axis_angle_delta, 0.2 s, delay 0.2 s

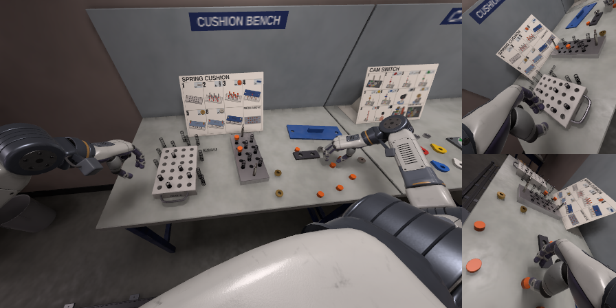R 322 -623 52, 0 1 -100, 71 70 1, 31, tips 16 24 124, 23 70 126, 6 70 126, -10 40 66, -22 39 59. L 493 127 193, 0 0 -100, -70 72 0, 25, tips 15 -27 124, 24 -67 125, 6 -67 126, -10 -40 66, -21 -39 59. Base. Camera 120 -32 586, 59 -27 -76, -41 -91 0

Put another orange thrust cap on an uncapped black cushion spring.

right position: -1.0 -1.8 -1.4; rotation: -0.63 0.23 0.74 0.9; thumb: 0.0 0.0 0.0; index: 0.0 0.0 0.0; middle: 0.0 0.1 0.0; ring: 0.0 0.0 0.0; little: 0.1 0.0 0.0
left position: 0.0 0.0 0.0; gripper: 2.6; thumb: 0.0 0.0 0.0; index: 0.0 0.0 0.0; middle: 0.0 0.0 0.0; ring: 0.0 0.0 0.0; little: 0.0 0.0 -0.1
base: 0.0 0.0 0.0
